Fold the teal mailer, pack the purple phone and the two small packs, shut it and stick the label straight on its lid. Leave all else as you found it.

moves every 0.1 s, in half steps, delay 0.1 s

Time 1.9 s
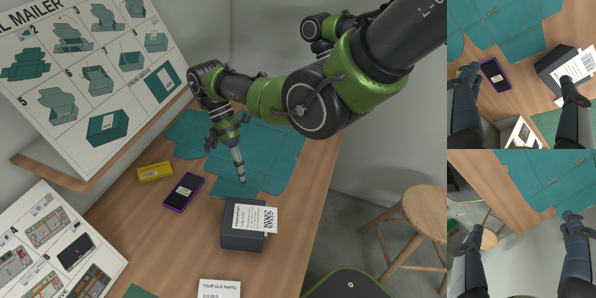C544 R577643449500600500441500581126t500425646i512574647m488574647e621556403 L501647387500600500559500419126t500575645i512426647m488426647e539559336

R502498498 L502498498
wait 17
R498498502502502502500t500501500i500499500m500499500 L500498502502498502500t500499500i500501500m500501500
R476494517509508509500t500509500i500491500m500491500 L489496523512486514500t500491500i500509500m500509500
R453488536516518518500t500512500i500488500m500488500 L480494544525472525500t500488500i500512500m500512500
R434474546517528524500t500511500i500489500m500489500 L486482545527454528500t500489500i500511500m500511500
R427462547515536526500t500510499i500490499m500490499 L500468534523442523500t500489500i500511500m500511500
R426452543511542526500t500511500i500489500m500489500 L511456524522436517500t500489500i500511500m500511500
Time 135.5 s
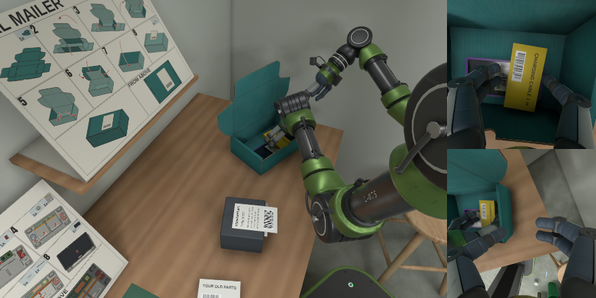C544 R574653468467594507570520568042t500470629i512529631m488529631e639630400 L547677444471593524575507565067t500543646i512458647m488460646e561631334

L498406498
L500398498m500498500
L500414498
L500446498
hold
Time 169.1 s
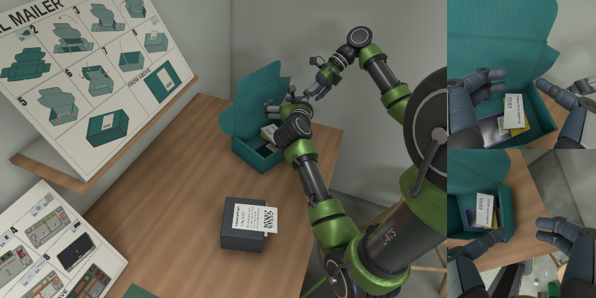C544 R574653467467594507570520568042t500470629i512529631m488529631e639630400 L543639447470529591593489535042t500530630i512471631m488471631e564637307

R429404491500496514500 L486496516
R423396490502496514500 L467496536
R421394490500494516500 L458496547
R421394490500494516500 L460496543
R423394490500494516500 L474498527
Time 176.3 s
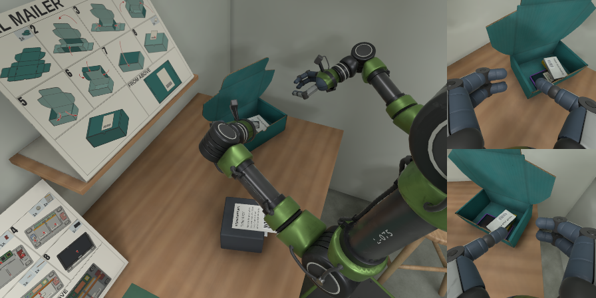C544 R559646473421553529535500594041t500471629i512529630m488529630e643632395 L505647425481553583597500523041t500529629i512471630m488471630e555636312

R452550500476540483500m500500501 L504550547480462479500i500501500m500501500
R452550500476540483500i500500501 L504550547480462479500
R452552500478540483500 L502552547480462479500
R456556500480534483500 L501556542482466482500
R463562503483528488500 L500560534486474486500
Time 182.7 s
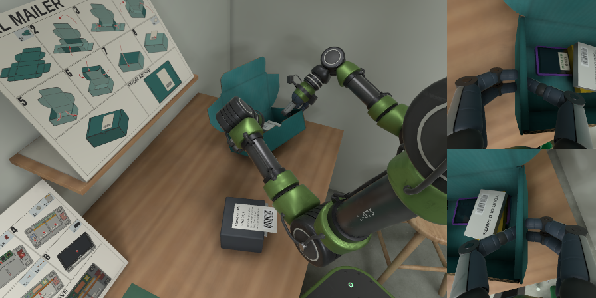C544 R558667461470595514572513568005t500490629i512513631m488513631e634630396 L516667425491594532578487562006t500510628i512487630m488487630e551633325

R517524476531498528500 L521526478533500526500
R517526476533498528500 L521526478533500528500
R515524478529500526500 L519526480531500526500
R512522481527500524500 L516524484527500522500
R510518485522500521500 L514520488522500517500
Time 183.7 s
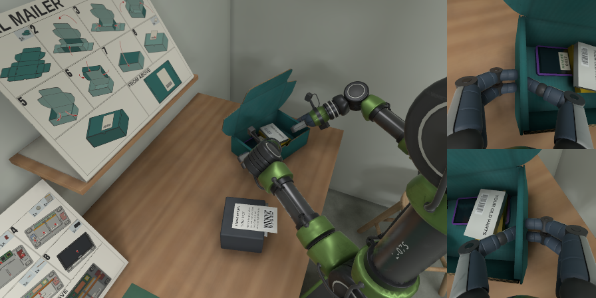C544 R562674456447574541569510572005t500490629i512513630m488513631e650637373 L520675420467574559581490558006t500510628i512487630m488487630e565637301

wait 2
Rt500504497i500495497m500495498 Lt500496498i500504498m500505497
Rt500499500i500499500m500499500 Lt500499500i500501500m500501500
Rt500498500i500502500m500501500 Lt500502500i500499500m500499500
Rt500497500i500503500m500503500 Lt500503500i500497500m500497500
Rt500497500i500504500m500504500 Lt500504500i500496500m500496500
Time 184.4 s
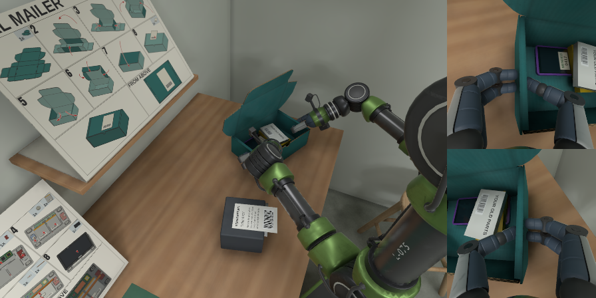C544 R562675456446574541569510572008t500488629i512513631m488513631e650637372 L521675420467574559581490558007t500511629i512486631m488486631e565637300

Rt500491500i500508500m500508500 Lt500509500i500492500m500492500
R500498498t500483500i500516499m500517499 Lt500517501i500484500m500484500
Rt500483501i500514500m500514500 Lt500517501i500486500m500486500
R500498498t500488500
hold
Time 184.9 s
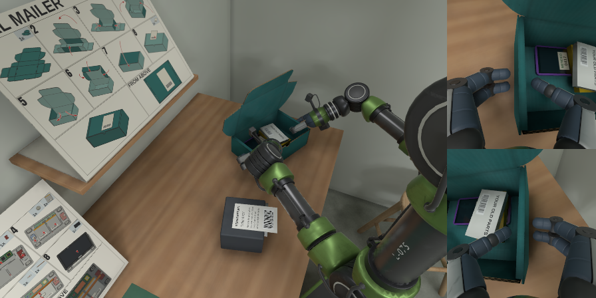C544 R562674455446574541569510572036t500474629i512527630m488527630e650637372 L521675420467574559581489558036t500526630i512473631m488473631e565637300

hold
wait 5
R500494498 L500494498
R500486498 L500488498
R507460495 L503462492
R515422490 L506422483502502502500
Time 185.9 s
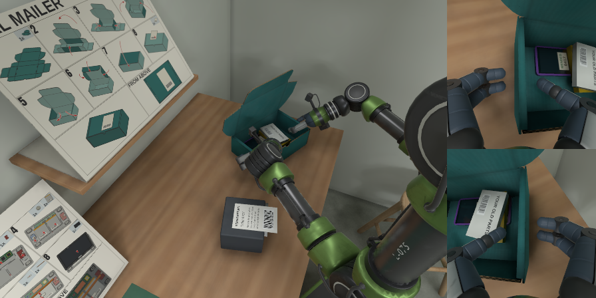C544 R562674455446574541569510572045t500468629i512531631m488531631e650637372 L521674420467574559581489558046t500532630i512469631m488469631e565637300

R523400493505492505500 L503398478507508507500
R524402505515482510500 L491400479514518514500
R520422521524472515500 L476422485520528521500
R512442532528468518500 L467442494523534525500
R507454537530466520500 L462452499523536525500
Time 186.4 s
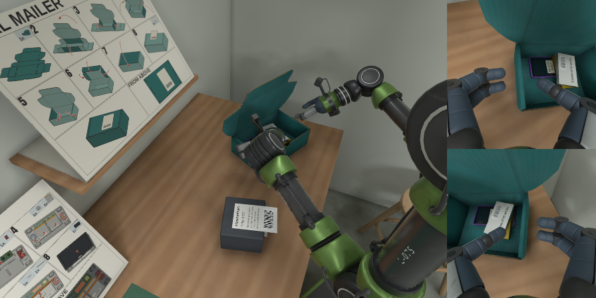C544 R565657456440568541562508578045t500468629i512531631m488531631e651637372 L520657417468568566586491550046t500532630i512469631m488469631e567637298

R507458537530466520500 L462458499525536525500
R508458535530466520500 L464458499525534525500
R510456535530464520500 L464458497525534527500
R508458535530466520500 L464460497523534527500
R508460535528468520500 L464462499523532525500
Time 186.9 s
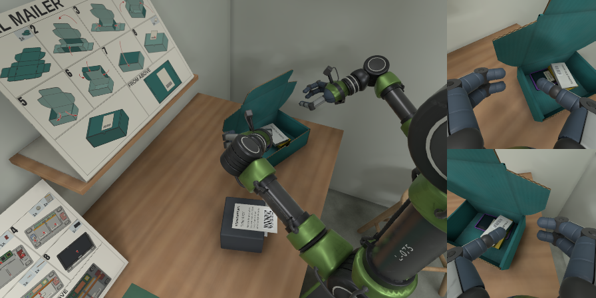C544 R566647463421550536541498591045t500468629i512531631m488531631e649636380 L512648417476549584597502526046t500532630i512469631m488469631e564637302

R506468529522474517500 L470468500520528521500
R504478519515482510500 L480478499512518514500
R503488508509490505500 L490488499507510507500
hold
hold
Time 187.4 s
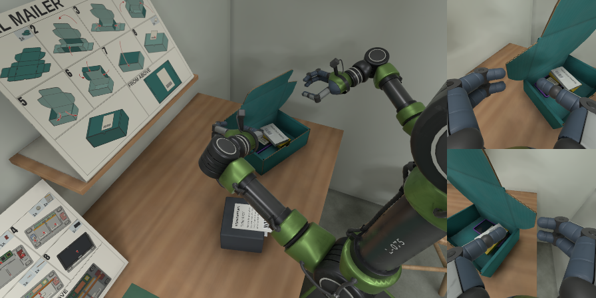C544 R567641469411536528525487596045t500468629i512531631m488531631e647634389 L507642417486536592599513510046t500532630i512469631m488469631e559637306

hold
hold
R486500512 L490500513
R472500527 L479500526
R461502537500498500500 L469502538
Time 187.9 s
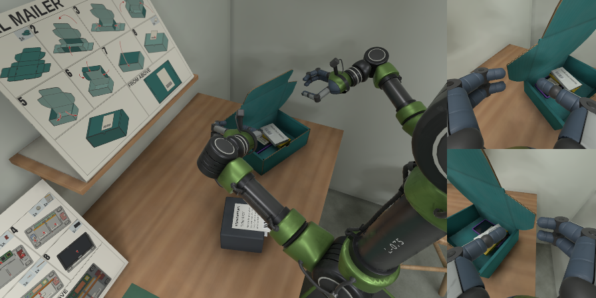C544 R566641470411536528524486596045t500468629i512531631m488531631e647634390 L506641418487535593599513509046t500532630i512469631m488469631e558637307

R457502539 L468502544
R455502522 L484502546
R454500500 L506500547
R454500478 L529498542
R458498466500502500500 L540498535500496500500
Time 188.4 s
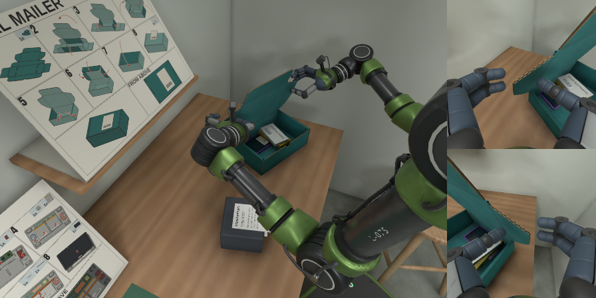C544 R557642475411536527523487596045t500468629i512531631m488531631e642631397 L502642428487535593599513509046t500532630i512469631m488469631e552636314

R472498470498512504500 L533498522502488498500
R484498480497524506500 L521500511504476497500
R496498487495532507500 L510500503505468495500
R501498492495536507500 L506498499507464495500
R503498492495536505500 L507498495505464493500
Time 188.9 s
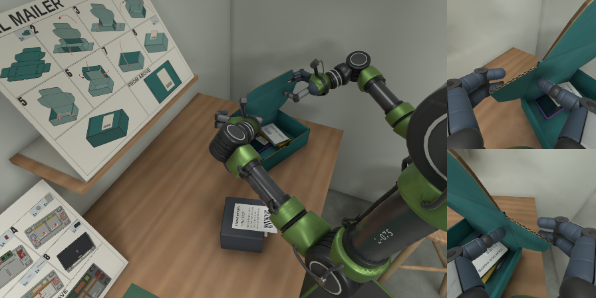C544 R552642471414534538536489593045t500468629i512531631m488531631e643633390 L507642432475534591597511522046t500532630i512469631m488469631e556636312

R505500493495536505500 L507500493505464493500
R505500493495536505500 L507500493505464493500
R507500491493536505500 L507500493505464495500
R507500491493534505500 L507502493505466495500
R505500489493534505500 L509502493505466495500m500501499
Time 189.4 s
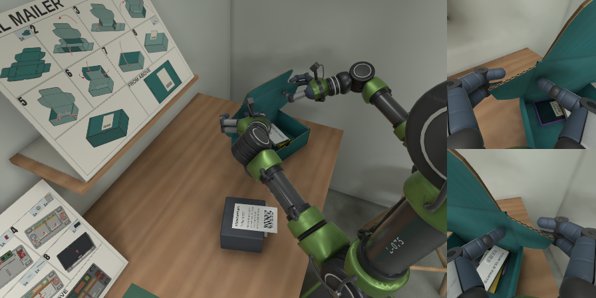C544 R553642470425534557559495581046t500468629i512531631m488531631e647636379 L508642431454533582588505547046t500532630i512469631m488468631e562637305

R503502488495534505500m500499499 L509502493505468493500
R503502488495534505500t500500501 L511502493505468493500
R502502488495532505500 L511500495505468493500m500502499
R502500488495530505500 L511500495505470495500t500501500
R500502488493528505500m500499498 L512500498503470494500
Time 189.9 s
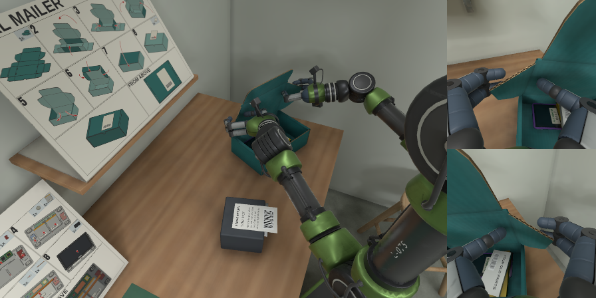C544 R554643468439534572576500565045t500469629i512531631m488531631e651637371 L509643430438534571575500566046t500531629i512469631m488468631e565637301

R500502488493530505500t500498501 L512502498503470494500
R496502485493534505500 L516502500503466492500
R494502481493534505500t500497501 L520502503505466491500
R493502477498514502500 L524500503503486494500t500502501
R495500475500490498500t500496501m500498499 L526502501500510500500
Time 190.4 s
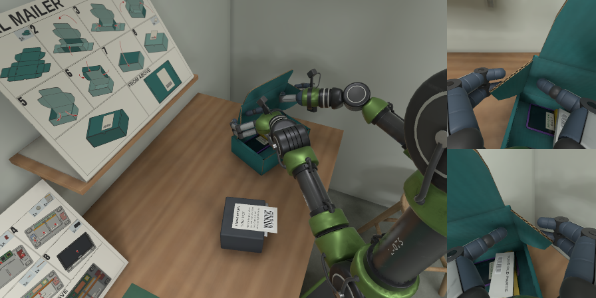C544 R554643466455536582588505547045t500469629i512531631m488532630e653637367 L512644430426536557559495581046t500531629i512469631m488468631e565637301

R497502475505470495500t500497501 L524502499495530505500
R497502473505462495500t500499500 L525502497495538507500t500499500m500504498
R495502473507458493500t500501500 L524502499493542507500t500499500
R497502475507458493500m500496499 L526504499495544507500m500505498
R499510476507456493500m500495500 L525512497493546507500
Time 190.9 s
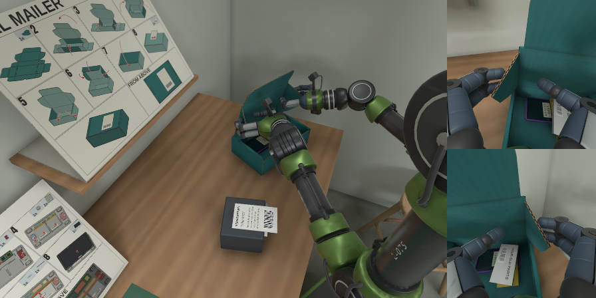C544 R552644461440536571576500564048t500467630i512531631m488533630e654637366 L516644430438535570574500567048t500532630i512469631m488467630e566637299

R503522476507452493500 L525522493493548509500m500506499
R505530474507450493500m500495500 L525530491493550509500
R505532476507452493500 L525532493495548507500i500501500m500506499
R502524484505466495500i500499500 L519522496497536506500m500505500
Ri500498500 L510512497i500502500m500503500
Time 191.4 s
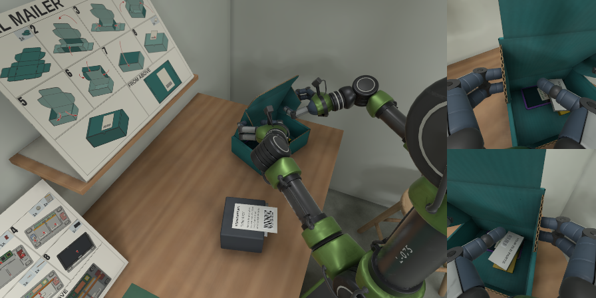C544 R553649456421536550551493586047t500467630i512533631m488529630e652637370 L522649429462536585592508538046t500532630i512467631m488471629e566637298

Ri500496500
R499502496m500499500 Li500505500
Ri500494499 Lm500501501
Ri500493499m500499500 Li500506499m500500501
Rt500504500i500497500 L502502500498500498500t500495500i500503500
R498500498496502499500m500500501 L502502502499498496500i500502500
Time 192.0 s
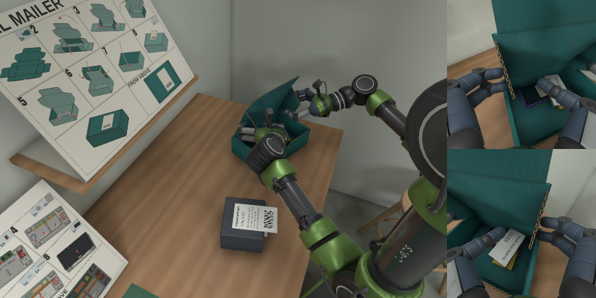C544 R553650455419536546546492588047t500467630i512535631m488529630e651637371 L523650429466535587594508533047t500532630i512466631m488471631e566637299

R498500498494504499500t500504499i500498500m500500501 L502500502499496494500t500495500
R498500500494506499500t500506500m500500499 L500500502499494494500t500495500
R498498500494506499500m500499500 L500500502499494494500t500495500m500500499
R498498500494506499500t500505500 L500500502499494494500t500495500
R498498500492506499500t500505500m500499500 L502498500499494494500t500495500
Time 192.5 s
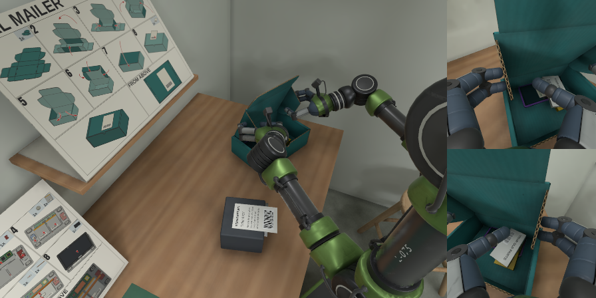C544 R553650455420538547549495587041t500475630i512535632m488530631e651637371 L522650429465537586593505536039t500524630i512466631m488470631e566637299

R498498500492508501500t500506500 L502498500499494494500t500495500
Rt500505500 L502498500499494494500t500495500m500500501
R498498498494506501500t500505500i500498500 L500498502499494494500t500495500
R498498498494506501500t500505500 L500498500499494492500t500495500
R498498500492506501500t500505500 L500498502499494492500t500495500
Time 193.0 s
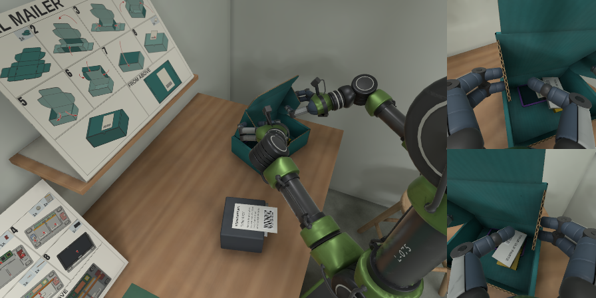C544 R552649455422540548552499585033t500482630i512534631m488531631e651637371 L522650430463539584592501540032t500517630i512466631m488469631e566637299

R498498500492508499500t500505500 L500498500499494492500t500495500m500501500
R498498500494506499500t500505500 L500498502499494494500t500495500
R498498500494506499500t500505500 L500498502501494494500t500495500
R498498500494506501500t500505500 L500498502501494494500t500495500
R498498500494508501500t500505500m500499500 L500498500501496494500
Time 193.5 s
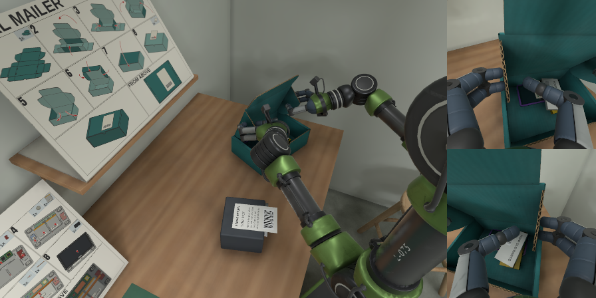C544 R552649455424542550556503583026t500489630i512534632m488531631e651637371 L522649430461542582590497544025t500510630i512466631m488469631e566637299

R498498500494508501500t500501499i500497500m500498499 L500498500499496494500t500498498i500504499m500504499
R498498500494506501500t500504496i500494498m500495498 L500498500499494494500t500495495i500508498m500507498
R498498500494506501500t500507493i500490497m500491496 L500498502499494494500t500491492i500512497m500511496
R498498500494506501500t500510492i500488497m500488496 L502498502501494494500t500491493i500511497m500511496
R498496498494506501500 L504496501501494494500t500492495i500511496m500510496
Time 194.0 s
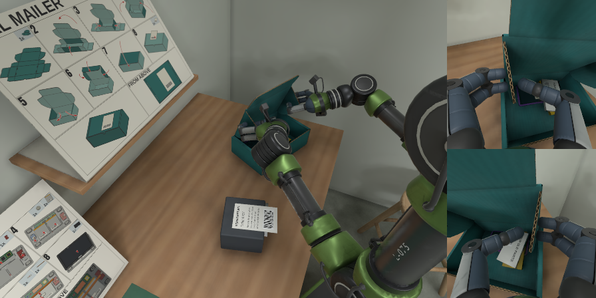C544 R552649456426544551560507580015t500497625i512530630m488527629e651637370 L522649430460544580588493548011t500502624i512471630m488475629e566637300

R500496498494504499500t500506497i500489496m500492498 L502496500501496494500t500495498i500511496m500508498
Rt500504500i500489496m500493499 Lt500496500
R502498500498502500500t500504500 L498498498
R502500502t500504499i500489496m500492498 L496500498500500500500t500495499i500510497m500508498
R503500504t500505498 L496500498t500495498i500511497m500509498
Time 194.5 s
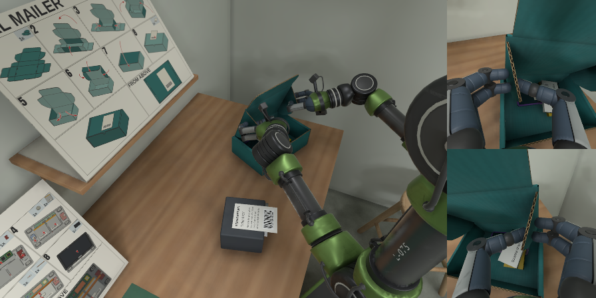C544 R552649456428546552562510578005t500502623i512526630m488522629e651637370 L521649430459545579586490550004t500497624i512474630m488478629e566637300

R503500504t500505497i500490497m500491497 L496500498t500495497m500509497
R501500504t500505497 Lt500495497m500510497
Rt500505497m500490496 Lt500494497
L500502500m500511497
Lm500511496
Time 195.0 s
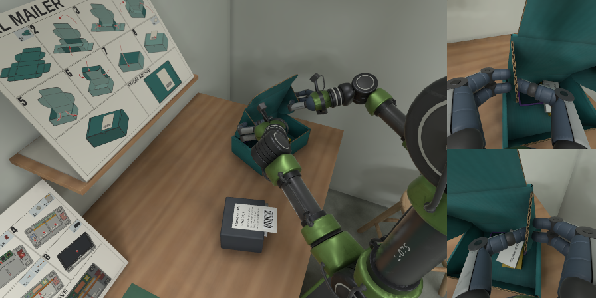C544 R553649457428545552562510578002t500504623i512524630m488522629e651637371 L520649429459545579586490550002t500496624i512477630m488478629e566637299

Rt500505497m500489496 Lt500495496
hold
hold
R497500496498498498500 L504500502496500498500
R495500493497498496500 L506502503497500496500
R498508486500498500500t500505497 L512510498500500500500
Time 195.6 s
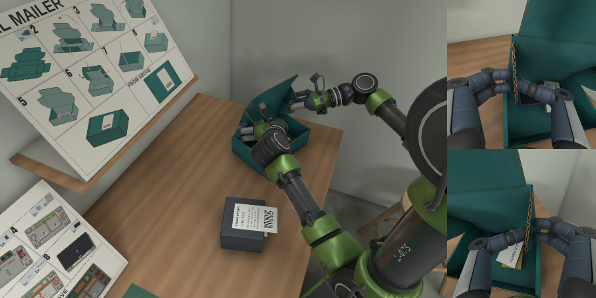C544 R553649457428546552562510578002t500504623i512524630m488522629e651637371 L520649429459545579586490551001t500496624i512477630m488478629e566637300

R503518478507498507500 L519520492509502505500
R509530473514498514500 L522530487517502512500
R511536475520498519500i500490498 L522536485522502517500
R511538477524498521500t500506495 L520540484524502521500
R510540481526498521500 L518540486526502521500
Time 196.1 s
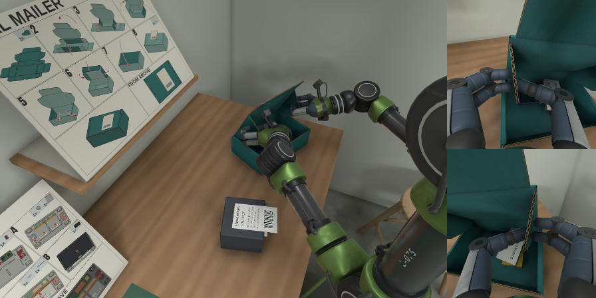C544 R554652454425539554561508578003t500503625i512526630m488522630e654637366 L523652427456538581586492550002t500496624i512476630m488478630e568637295

R508540483526498521500 L516540488526502521500
R508542485525498523500 L513542490526502521500
R506542485525498523500 L511542491525502523500
R504544486526498521500 L511544491525502523500t500494495i500509499
R503542488522500519500 L509542495522502519500
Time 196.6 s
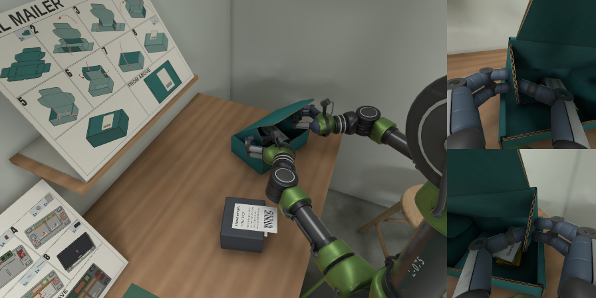C544 R557659451421515559560504580003t500503625i512526630m488521629e658637361 L525659425452515586587496549002t500496624i512475629m488478630e570637290

R501540492518500514500 L506540497518502514500
R501530494 L506532497511500509500
R496498503496500498500 L496500501498500498500
Rt500507494i500491498
hold
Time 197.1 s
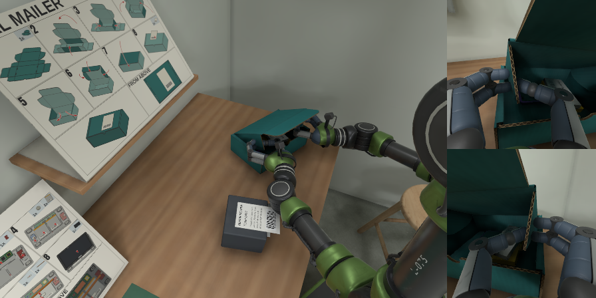C544 R558663450421500561561500579002t500503625i512525631m488521629e657637362 L526661424451502587587499549002t500496625i512475630m488478630e569636291

hold
Lt500493494m500511495
hold
hold
Rt500506495i500494498m500492497
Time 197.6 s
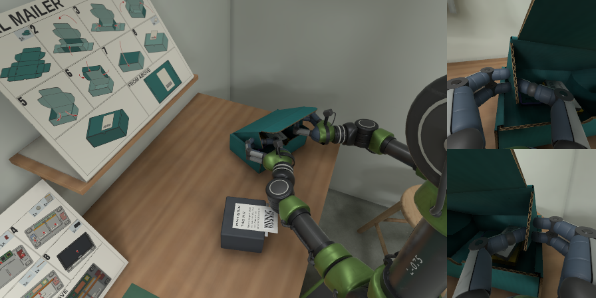C544 R558662451421504561561502579002t500504624i512524631m488521629e658637361 L525660424451502587587498550002t500496625i512476631m488479630e569637291

Rt500502498i500498499m500497499
Rt500499500i500501500m500501500
Rt500498500i500502500m500502500
Rt500496500i500503500m500503500
Rt500495500i500504500m500504500
Rt500482503i500511507m500513507 Lt500492493i500507498m500512495
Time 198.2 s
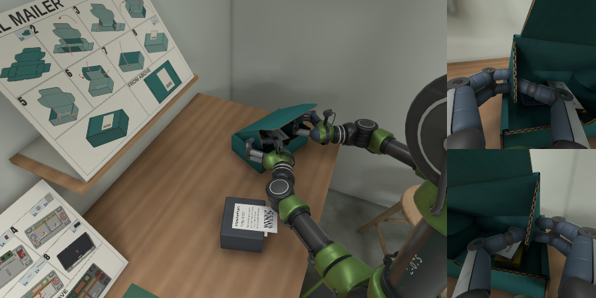C544 R558662451421504561561502579008t500501625i512528631m488524629e658637361 L525660425451502587587498549000t500496624i512478631m488479629e569637291

Rt500471506i500521517m500520517
Rt500465517i500530516m500529517
Rt500462518i500524508m500538509
Rt500467513i500521501m500532501
Rt500470506i500512500m500517500
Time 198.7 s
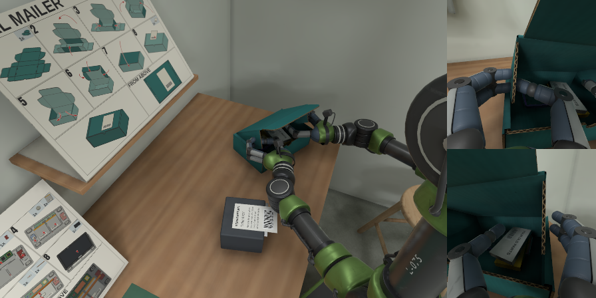C544 R557662451421504561561502579085t500459643i512559648m488562647e658637361 L526660425451502587587498549000t500495624i512480631m488479629e569637291

Rt500475501i500511500m500507500
Ri500507499
hold
Rm500498500
Ri500499500m500496500
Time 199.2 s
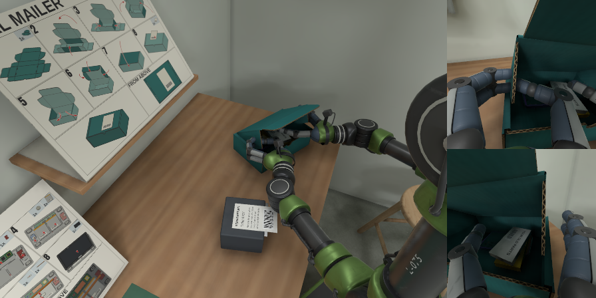C544 R557662451421504561561502579126t500429645i512574647m488575647e657637361 L526660425451502587587499549000t500495624i512480631m488479629e569637291

Ri500497500m500496500
R500498498
R502496496i500498500
R505494493
R519494480
